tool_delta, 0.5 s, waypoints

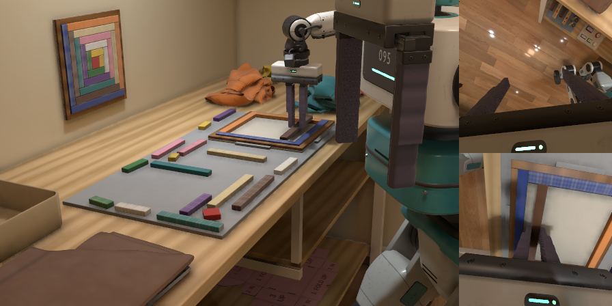R 175 463 1557, 3 100 4, -89 1 46, 20. L 144 206 585, 0 100 0, -19 0 98, 128. Base. Camera 507, -1 33 94, 100 2 0

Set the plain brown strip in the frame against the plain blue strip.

R500500512500505500515 L499500500 B500500500
